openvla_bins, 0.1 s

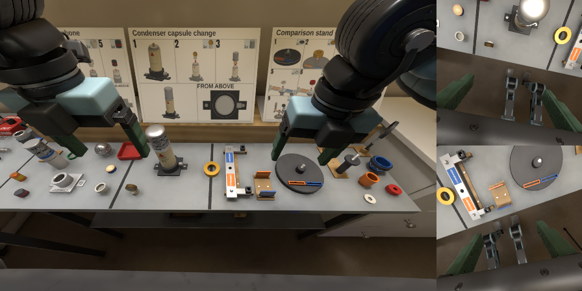R 167 22 301, 0 66 75, 99 10 -8, 86. L -195 7 265, 0 66 75, 100 1 -2, 110. Base. Head 1 49. Camera 465, 0 -66 -75

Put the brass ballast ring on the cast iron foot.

110 131 146 128 143 146 181 128 128 128 128 128 128 255 128 128 128 128 128
